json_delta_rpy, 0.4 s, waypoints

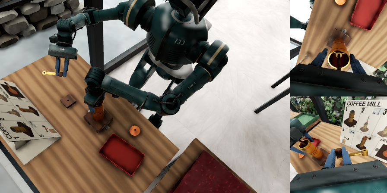R 506 -274 1002, 68 48 -56, 59 -81 1, 20. L 487 -76 942, 0 0 -100, 98 19 0, 69. Base. Camera 769 243 1754, -49 -19 -85, -60 78 17

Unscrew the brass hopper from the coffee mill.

{"right": {"position": {"x": 0.0, "y": 0.1, "z": 0.1}, "grip": 0.00}, "left": {"position": {"x": 0.0, "y": 0.1, "z": -0.1}, "rotation": {"roll": 0.0, "pitch": 0.0, "yaw": -10.4}}, "base": {"forward": 0.0, "left": 0.1, "turn_left": 0.0}}
